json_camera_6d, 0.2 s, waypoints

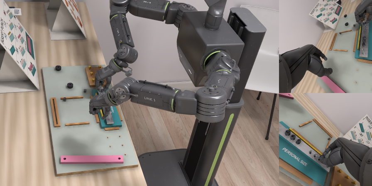R -165 -16 1805, -14 77 62, -95 6 -29, 2, tips 12 29 104, 13 50 105, 5 37 60, -8 34 53, -18 34 48. L -152 81 1533, -14 77 62, 90 36 -25, 18, tips 12 -18 104, 13 -60 106, 6 -37 62, -9 -34 55, -18 -33 50. Base. Camera 1208, 14 -77 -62
{"right": {"position": [-0.165, -0.016, 1.805], "rotation": [0.264, 0.633, -0.728, -0.954, 0.061, -0.293], "gripper": 0.002, "thumb": [0.012, 0.029, 0.104], "index": [0.013, 0.050, 0.105], "middle": [0.005, 0.037, 0.060], "ring": [-0.008, 0.034, 0.053], "little": [-0.018, 0.034, 0.048]}, "left": {"position": [-0.152, 0.081, 1.533], "rotation": [0.416, -0.523, 0.744, 0.898, 0.364, -0.246], "gripper": 0.018, "thumb": [0.012, -0.018, 0.104], "index": [0.013, -0.060, 0.106], "middle": [0.006, -0.037, 0.062], "ring": [-0.009, -0.034, 0.055], "little": [-0.018, -0.033, 0.050]}, "base": [0.000, 0.000, 0.000]}

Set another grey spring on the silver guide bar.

{"right": {"position": [-0.165, -0.012, 1.810], "rotation": [0.255, 0.634, -0.730, -0.957, 0.056, -0.286], "gripper": 0.000, "thumb": [0.012, 0.031, 0.104], "index": [0.013, 0.047, 0.104], "middle": [0.005, 0.036, 0.060], "ring": [-0.008, 0.034, 0.054], "little": [-0.017, 0.034, 0.048]}, "left": {"position": [-0.152, 0.081, 1.533], "rotation": [0.416, -0.523, 0.744, 0.898, 0.365, -0.246], "gripper": 0.018, "thumb": [0.012, -0.019, 0.104], "index": [0.012, -0.060, 0.105], "middle": [0.006, -0.037, 0.062], "ring": [-0.009, -0.034, 0.055], "little": [-0.018, -0.033, 0.050]}, "base": [0.000, 0.000, 0.000]}
